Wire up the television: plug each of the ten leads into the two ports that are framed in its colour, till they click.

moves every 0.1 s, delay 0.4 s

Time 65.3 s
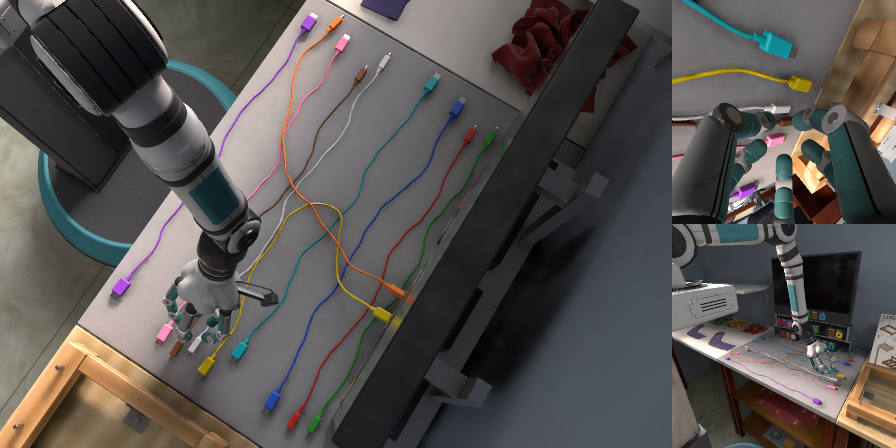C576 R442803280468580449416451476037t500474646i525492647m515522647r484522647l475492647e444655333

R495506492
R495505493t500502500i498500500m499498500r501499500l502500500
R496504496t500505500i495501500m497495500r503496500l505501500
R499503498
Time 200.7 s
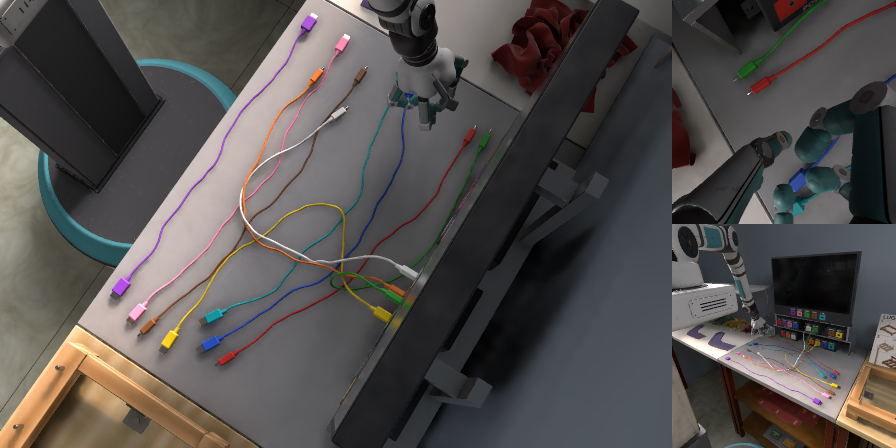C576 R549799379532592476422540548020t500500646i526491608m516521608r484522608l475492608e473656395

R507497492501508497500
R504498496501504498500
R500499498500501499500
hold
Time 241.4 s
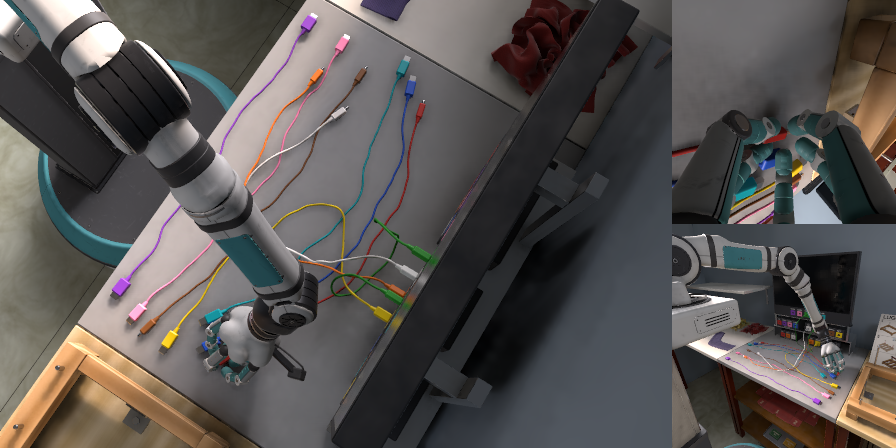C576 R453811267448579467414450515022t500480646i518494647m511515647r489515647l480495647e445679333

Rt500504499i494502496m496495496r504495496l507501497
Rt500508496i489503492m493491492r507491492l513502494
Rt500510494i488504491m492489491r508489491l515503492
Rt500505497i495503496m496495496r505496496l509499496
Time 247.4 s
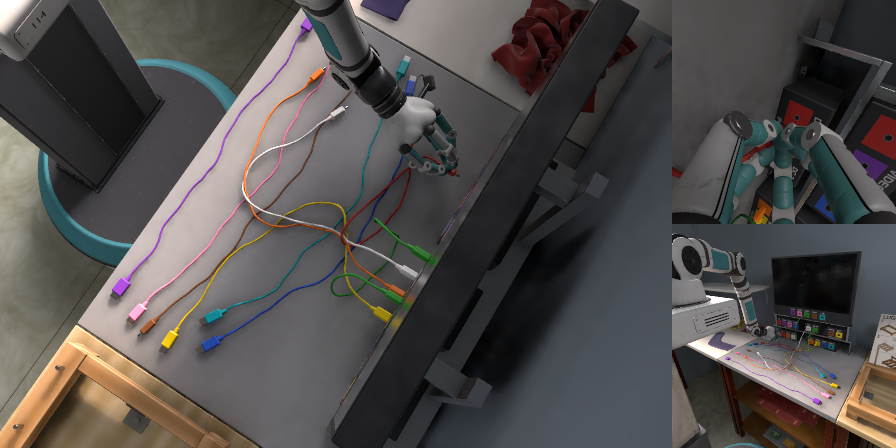C576 R554805354570547446494429430004t500484645i501495640m506505643r496504643l485501644e473681390

R503499497
R502499497
R502498497
hold
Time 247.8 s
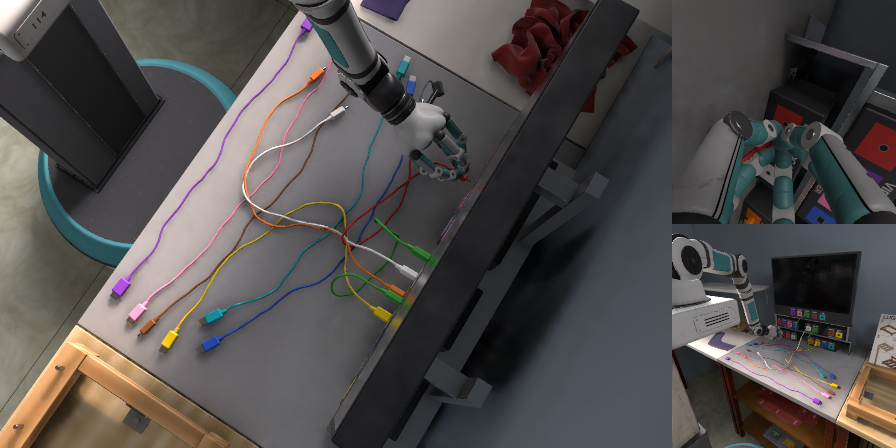C576 R558805351571546447494428431004t500484645i501495640m506505643r496504643l485501644e473682389

hold
hold
R501498498
R502497498
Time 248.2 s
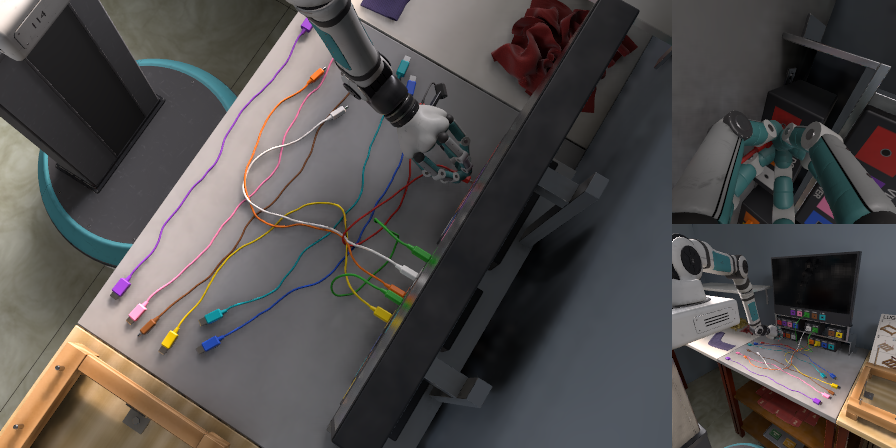C576 R559805351571546447494428431004t500484645i500495640m506505643r496504643l485501644e473682389

R503497499
R503498499
R503500498r514482483
R500501498
R499499498t500497502i510501507m500505503r498504503l495498503
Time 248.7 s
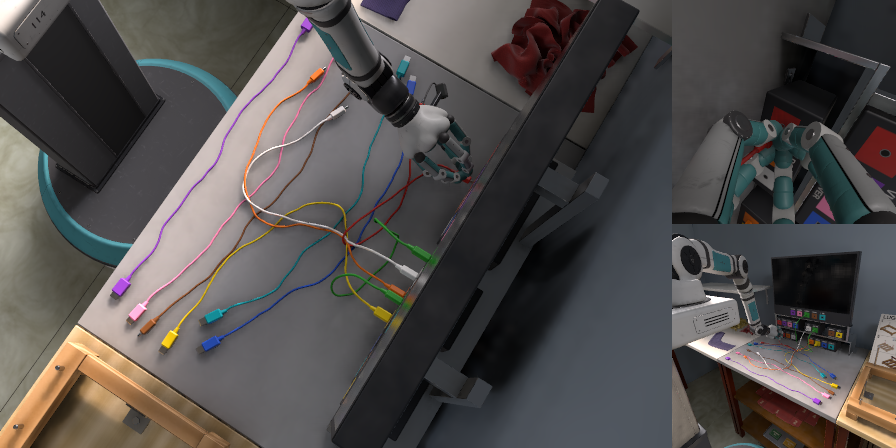C576 R559804351571546447494428430004t500484645i500495640m506505643r496504643l485501644e473682389

R498498500t500501502i507502507m498502503r500501503l499499503
Ri506502506
R499499501t500505500i501502505m495496500r503496502l502501501
Rt500506500i498502504m494493501r504495502l504502501
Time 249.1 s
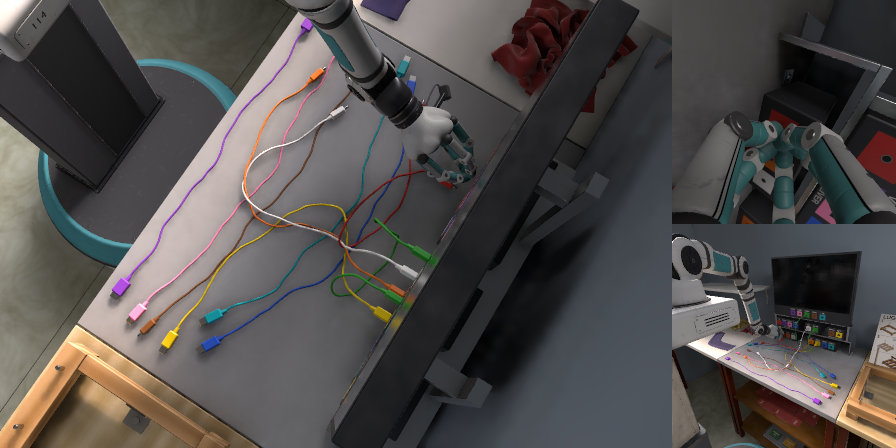C576 R560805350571546447494428431004t500484645i500496640m507505644r496505644l489496643e473683388

Rt500507499l505502500
Rt500503499i503501501m497497499r502499499l501501500
R500498499t500499498i512498498m504507497r496506496l497500499
R498498500t500495498i517496500m506509496r493512498l493499499
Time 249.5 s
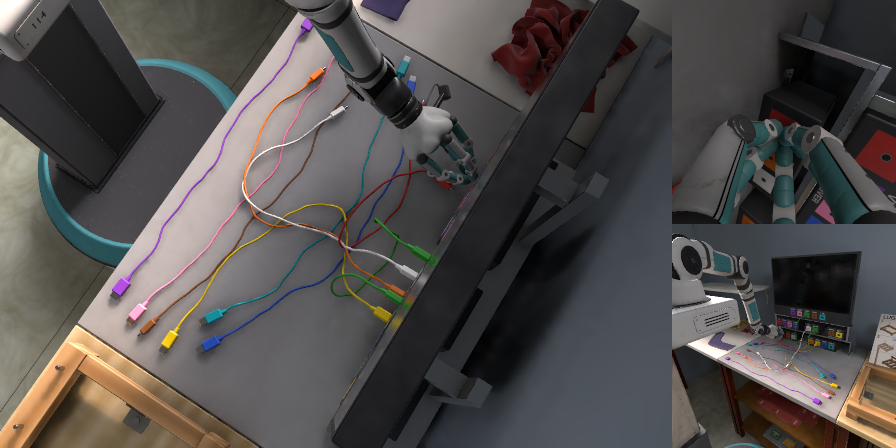C576 R560805350571546447494428431009t500484648i504497647m508509649r494507649l487495647e473683388

R496499501498499498500t500493498i518496498m510514497r492512496l491498499
R492501502497497496500t500492499i515496499m507509497r493510498l491497500
R488502504496496494500t500495500m504505499
R486503505495495493500t500505500i494503499m495494499r504495499l503501500
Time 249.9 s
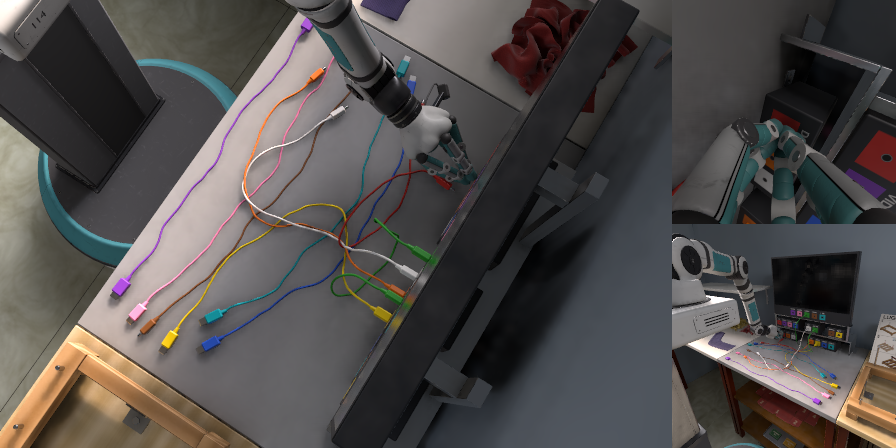C576 R560805351571546447494428431010t500483648i505496649m508509651r493508650l487495647e473683389

R487503505495495493500t500508500i495502500m496495500r504495500
R490503504496497494500i494502499m496495499l504500500
R494501502498498497500t500506499i495502499m496495499r503496499l505501500
Rt500502499i498501499m498497498l502500499
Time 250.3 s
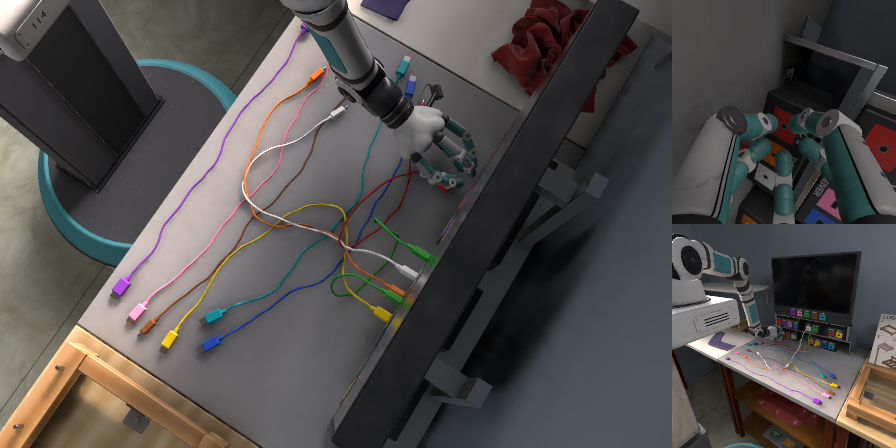C576 R557805352576538448492425434032t500476647i522492647m515519647r486518647l479494646e473686388

Rt500505497i493502496m495494496r505493496l506502496
Rt500509496i488504493m492489493r508489493l512504493
Rt500500501i501500501m500501501r500500501l499500501
Ri502500502m501502502r499501501l497499502
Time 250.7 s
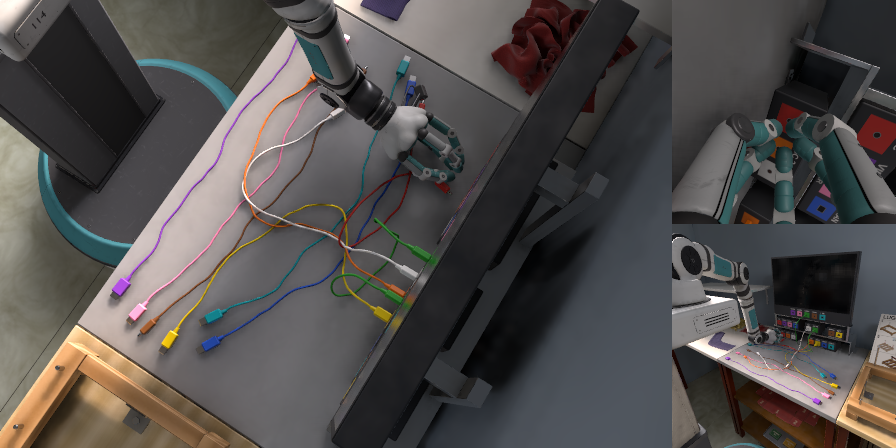C576 R554806353581531450491423437015t500485646i514495646m509512647r491512647l485495646e472689388

Rt500500499i499501500m499499500r501498499l500501500
Rt500500501i500500501m500500501r500501500l500500501
R501499498t500502499i497501498m498498498r502497498l502501499
R503499497t500507496i491503494m494492494r506492494l508503495
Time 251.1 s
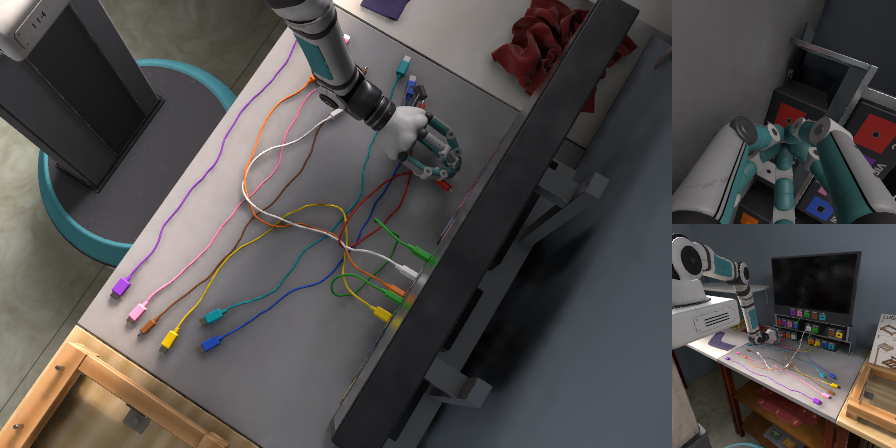C576 R554806353581531450491423437008t500488646i512496645m507510645r493509646l488496645e472689388

R504499497t500500501i500500501m500501501r499501501l500500501
R504499497t500501500i498501500m499499500r501499500l501501500
R503499496m499498499
R502499496t500499500i501500501m500500501r499501501l500500501
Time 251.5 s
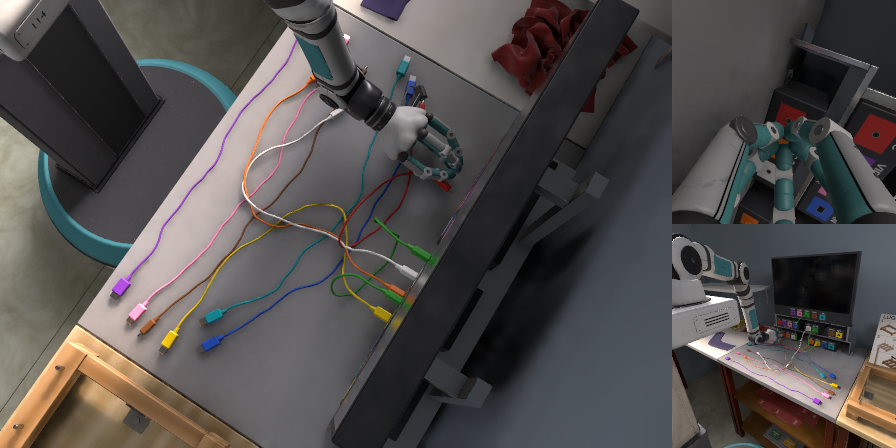C576 R554806353581531450491423437008t500488646i511496645m507509645r493509645l488496645e472690388

R503499497m501501501
R504499497
R504499497
R504498497
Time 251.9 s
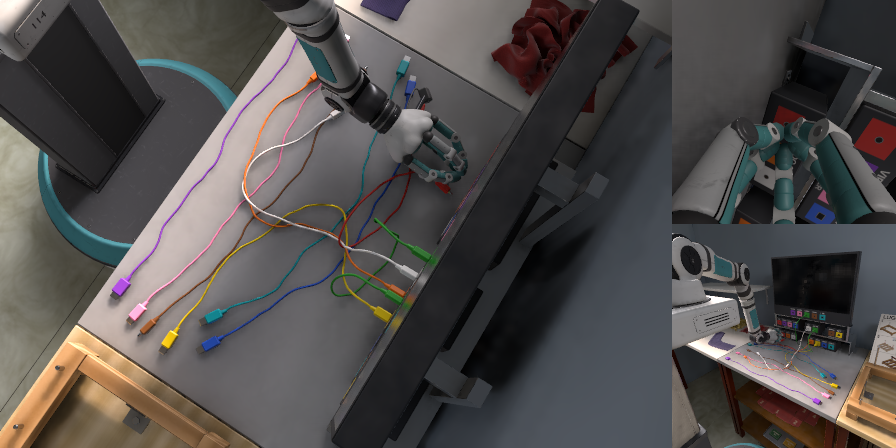C576 R556807352581531450491423437007t500488646i511497646m507510646r493509646l488496646e472691387

R504497496
R503498496
R503499496
R502499497
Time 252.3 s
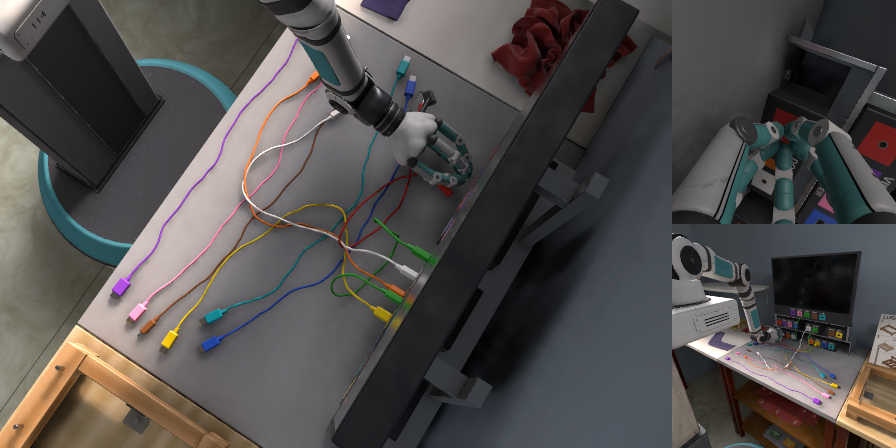C576 R558807351581531450491423437011t500487647i512496647m508511647r492510647l488496647e472692387

hold
hold
hold
R498491500t500498500i503499500m502503500r498502500l497499500
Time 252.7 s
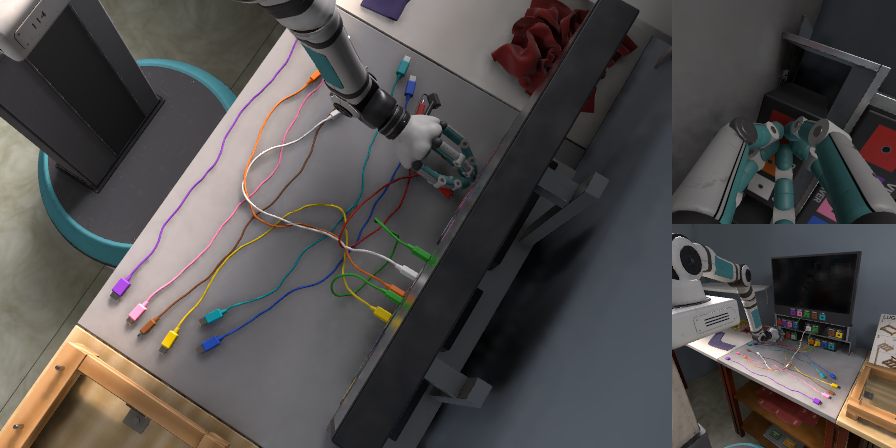C576 R560806349581531450491423437010t500487647i512496647m508511647r492510647l488496647e472692386

R495483500501499501500t500494500i506498500m504506500r496505500l492498500
R488475504t500491500i509497500m506508500r495508500l490497500
R483471506501498501500t500492500i508497500m505507500r495507500
R487465503502498502500
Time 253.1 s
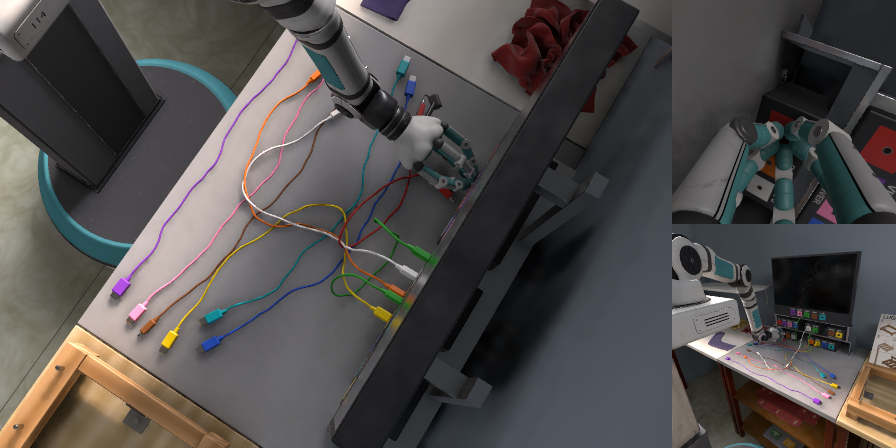C576 R560805349581531450491423437012t500486646i513496647m508511647r492511647l487496647e472691386

R491462497502497504500
R488468494503494506500
R480476494505492509500
R473480496506491510500
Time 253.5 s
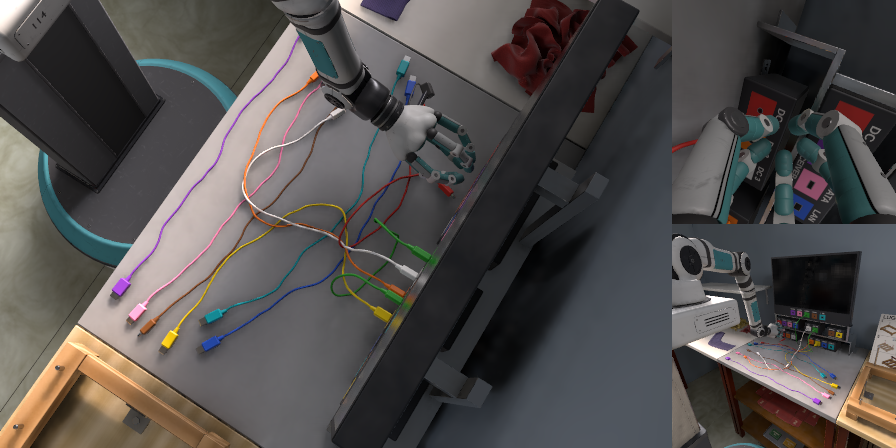C576 R555793351581534453494424435030t500477646i521493647m514519646r487518646l478493647e473675385

R470480498505490511500
R468481499504490511500
R468480500504491511500
R468481500504491511500
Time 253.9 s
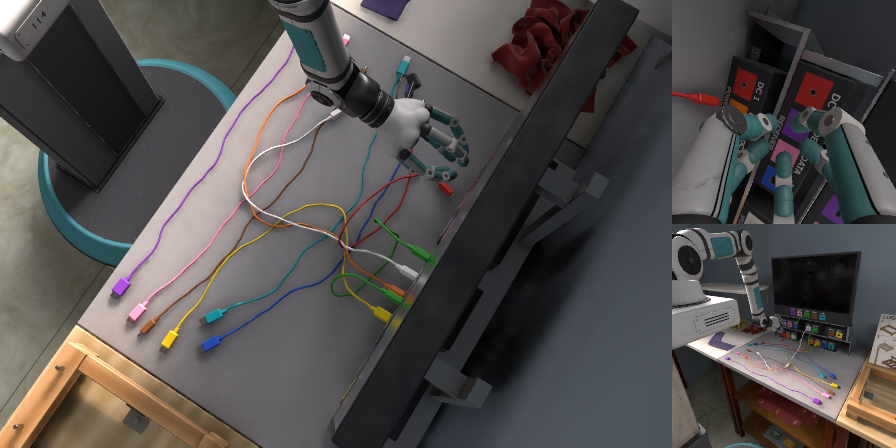C576 R548782349581547464511429431032t500476646i522493647m514520646r486519647l477493647e469655378

R469483500504490512500
R470493500503490512500
R471503500502491511500
R472507500502492511500
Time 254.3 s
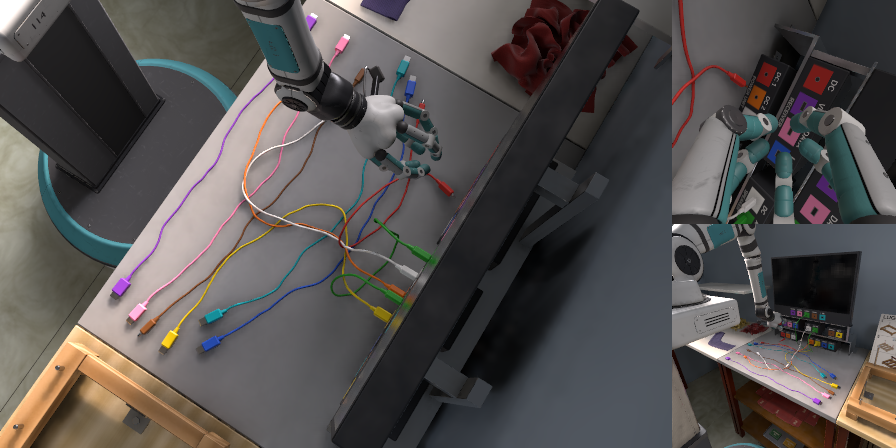C576 R534775349576562478532436430032t500476646i523493647m514520646r486519647l477493647e461638372

R474506500502492510500
R477501501502493508500
R482496500501495507500
R490496500500497504500
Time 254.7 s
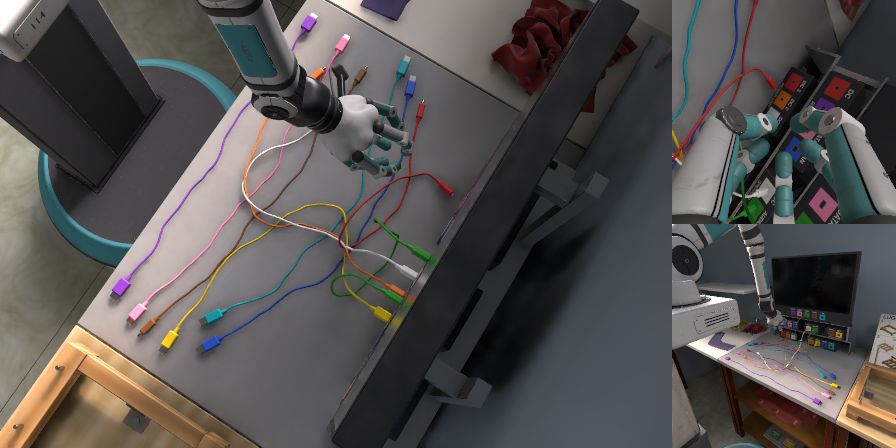C576 R521775350566574490551446433032t500476646i523493647m514520646r486519647l477493647e454630367

hold
hold
hold
hold
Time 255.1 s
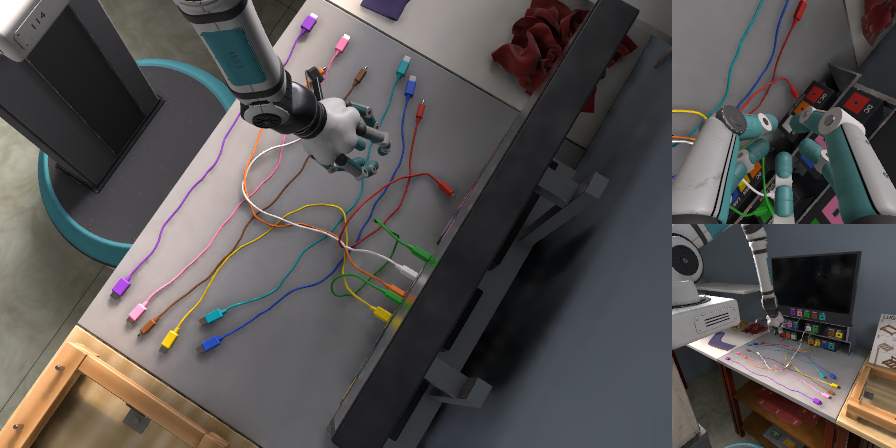C576 R514775350559581496561452437032t500476646i523493647m514520646r486519647l477493647e451627365

R505499501500504500500t500498500i502500500m501501500r499502500l498499500
R513498502500509499500t500497500i503499500m501502500l497499500
R518497503500512499500r499502500
R520497504500514499500m501501500
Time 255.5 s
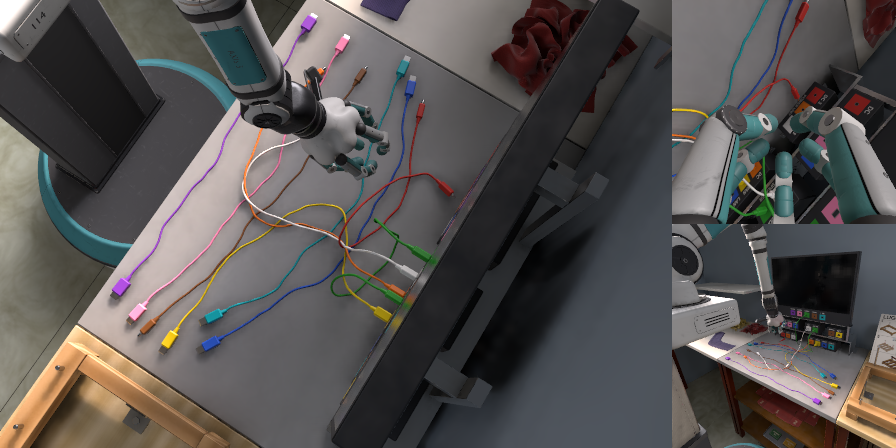C576 R514775350559581497562452437032t500476646i523493647m514520646r486519647l477493647e451627365

R520500506500516499500
R518504508500517499500
R519509508499517499500
R523513505499517499500
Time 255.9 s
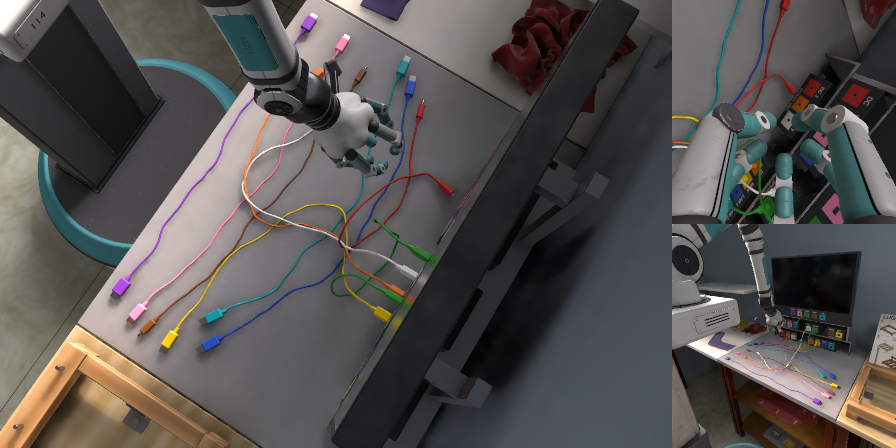C576 R521774351558580487550452428036t500474646i525492647m515521646r485521647l475492647e454628371

R529514500500517499500
R533514495500516499500
R526520495500512499500
R515527497500507500500
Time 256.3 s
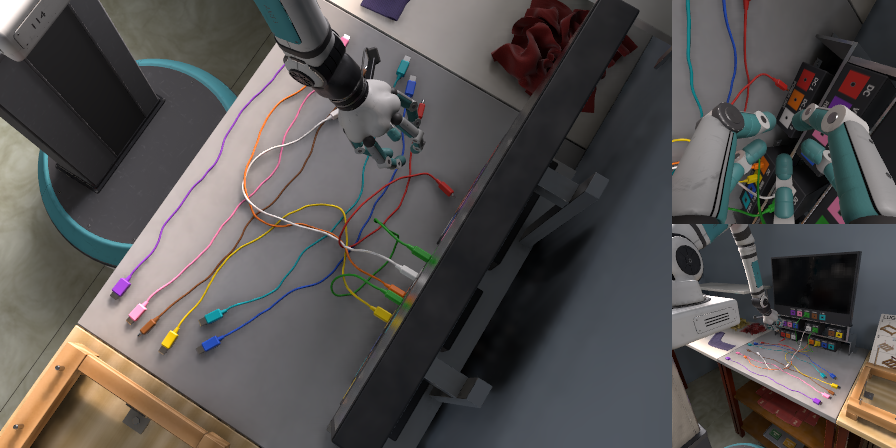C576 R531779354554579472530451418037t500473646i525492647m516521646r485521647l475492647e461634380

R507528498
R503523499500501499500
R500514499500501499500
R499505500
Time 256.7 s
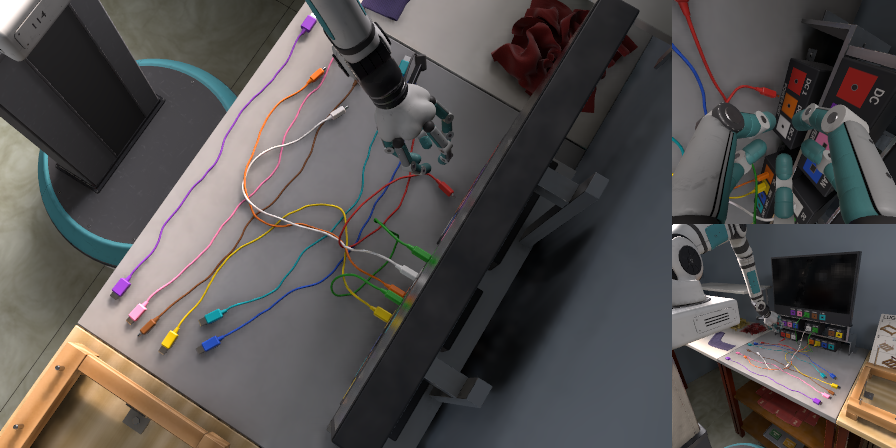C576 R542788352549579463515451414037t500473646i525492647m516521646r485521647l474492647e467646383

hold
hold
hold
hold
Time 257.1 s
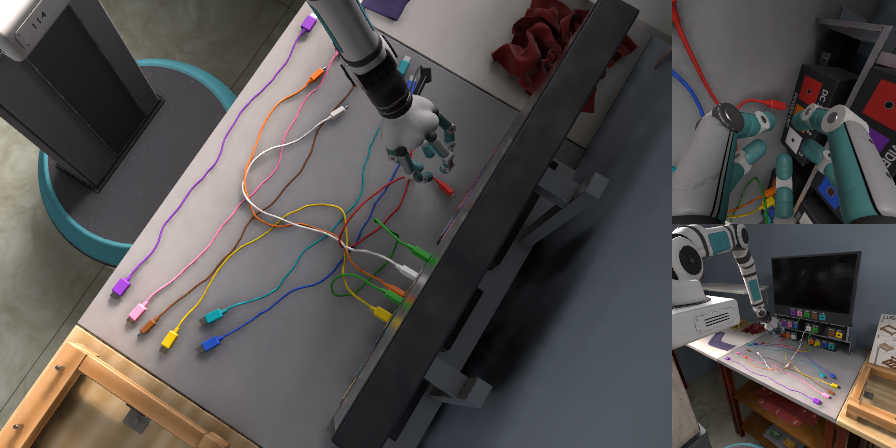C576 R544795352548579462513451414037t500473646i525492647m516521646r485521647l474492647e470653383

R499499499
R499498498
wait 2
R504509497498503499500
R509520494497507497500
R510524492497508497500
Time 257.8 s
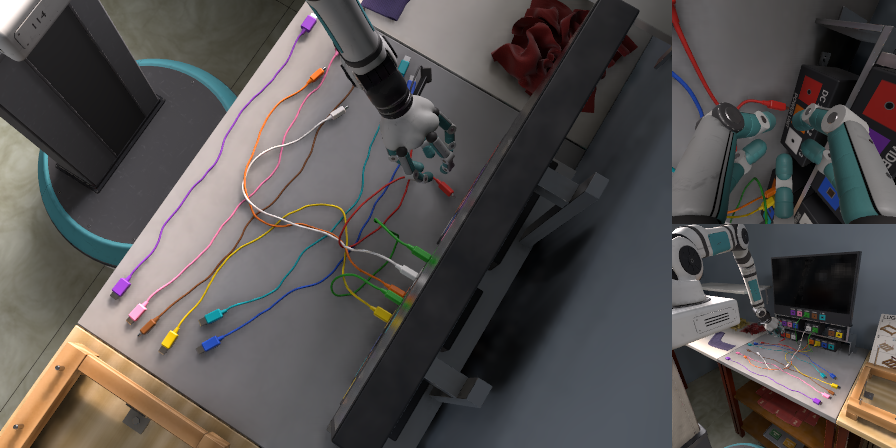C576 R544795352548579462513451414037t500473646i525492647m516521646r485521647l474492647e469653383

R510520491497507497500
R508516492497506497500
R507513493498505498500
R507510493499503499500
